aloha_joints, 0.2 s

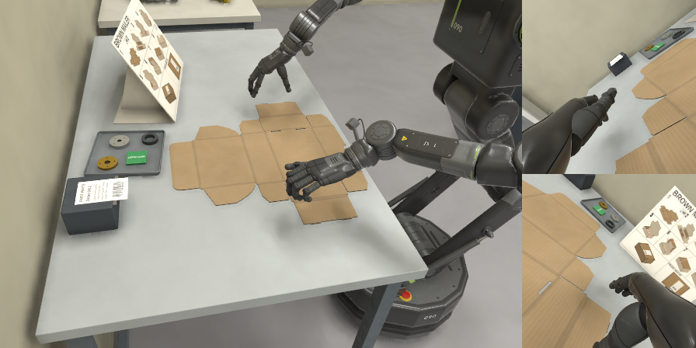R joints 61 52 -77 99 42 -60 56, 518 -248 881, -5 0 -100, 100 1 -5, 96, tips 15 -12 123, 21 106 124, 4 106 125, -13 107 122, -28 104 102. L joints 54 50 -82 103 4 -55 85, 544 225 866, 33 1 -94, -94 -5 -33, 0, tips 65 -96 80, 23 -80 105, 5 -84 111, -13 -79 106, -32 -69 91. Torso joints 352. Base. Camera 832 907 1551, -19 -74 -65, -98 21 4
[0.935, 0.868, -1.423, 1.789, 0.063, -0.959, 1.476, 0.00, 0.065, -0.096, 0.080, 0.023, -0.080, 0.105, 0.005, -0.084, 0.111, -0.013, -0.079, 0.106, -0.032, -0.069, 0.091, 1.058, 0.904, -1.342, 1.734, 0.740, -1.055, 0.969, 1.00, 0.015, -0.012, 0.123, 0.021, 0.106, 0.124, 0.004, 0.106, 0.125, -0.013, 0.107, 0.122, -0.028, 0.104, 0.102, 0.352, 0.000, 0.000, 0.000]

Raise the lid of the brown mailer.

[0.934, 0.856, -1.470, 1.766, 0.010, -0.921, 1.505, 0.00, 0.064, -0.096, 0.080, 0.023, -0.080, 0.105, 0.005, -0.084, 0.111, -0.013, -0.079, 0.105, -0.032, -0.069, 0.091, 1.058, 0.903, -1.341, 1.734, 0.741, -1.055, 0.969, 1.00, 0.015, -0.012, 0.123, 0.021, 0.106, 0.124, 0.004, 0.106, 0.125, -0.013, 0.107, 0.122, -0.028, 0.104, 0.102, 0.352, 0.000, 0.000, 0.000]
